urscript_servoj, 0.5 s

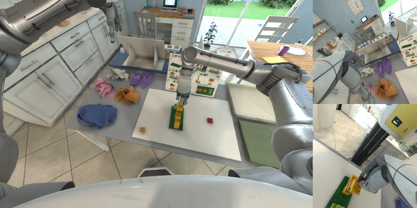R joints 63 52 -59 108 116 -97 -93, 503 -177 232, 1 -1 -100, -96 30 -1, 10, tips 17 39 134, 26 64 135, 6 64 135, -11 46 61. L joints 82 51 -50 109 64 -97 68, 688 141 515, 0 0 -100, -100 0 0, 104, tips 9 10 133, 25 -112 135, 6 -113 135, -11 -113 131. Torso joints 795. Base. Camera 130 -4 724, 59 -4 -81, -6 -100 0
servoj([1.0971, 0.9011, -1.0349, 1.8855, 2.0179, -1.6985, -1.6246]) # right
rq_move(232) # right
set_thumb([0.017, 0.039, 0.134]) # right
set_index([0.026, 0.064, 0.135]) # right
set_middle([0.006, 0.064, 0.135]) # right
set_ring([-0.011, 0.046, 0.061]) # right
servoj([1.4308, 0.8919, -0.8734, 1.8974, 1.1163, -1.6982, 1.1839]) # left
rq_move(0) # left
set_thumb([0.009, 0.010, 0.133]) # left
set_index([0.025, -0.112, 0.135]) # left
set_middle([0.006, -0.113, 0.135]) # left
set_ring([-0.011, -0.113, 0.131]) # left
set_torso([0.795])
set_base([0.000, 0.000, 0.0000])

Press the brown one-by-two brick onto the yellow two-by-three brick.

servoj([1.0950, 0.8848, -1.0712, 1.8859, 2.0128, -1.6918, -1.6542]) # right
rq_move(255) # right
set_thumb([0.020, 0.068, 0.121]) # right
set_index([0.023, 0.048, 0.128]) # right
set_middle([0.006, 0.051, 0.128]) # right
set_ring([-0.011, 0.046, 0.060]) # right
set_base([0.000, 0.000, 0.0002])
